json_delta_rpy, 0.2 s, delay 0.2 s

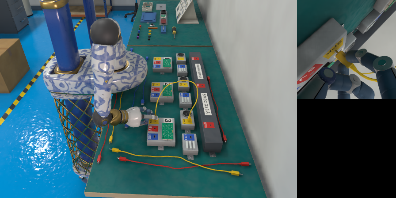R 278 -249 59, 80 47 -38, 25 33 91, 17, tips 0 28 102, 13 0 145, -9 -1 143. Base. Camera 311 -1061 780, -6 79 -61, 100 6 -2

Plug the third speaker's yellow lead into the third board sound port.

{"arm": {"position": {"x": -0.3, "y": -0.1, "z": -0.4}}}
